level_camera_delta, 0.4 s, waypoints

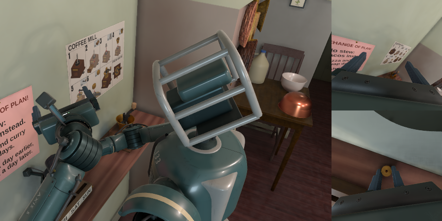R -364 884 686, -34 94 -6, -18 0 98, 27. L -211 363 580, -44 7 90, 85 -29 44, 110. Base. Camera 901, 6 53 85, 99 -10 0

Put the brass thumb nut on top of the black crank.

R516450527501499500487 L500500500 B500500500
